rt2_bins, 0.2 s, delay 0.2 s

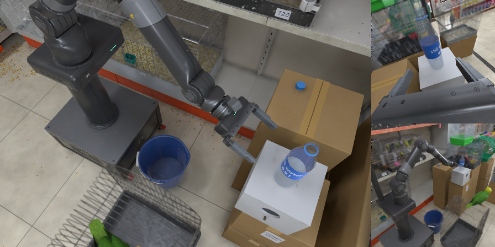R 864 -122 958, 92 -14 -37, -15 -99 -1, 110. Camera 837 -477 1579, -25 44 -86, 89 46 -2

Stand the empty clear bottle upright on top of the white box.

0 126 128 129 128 128 128 0
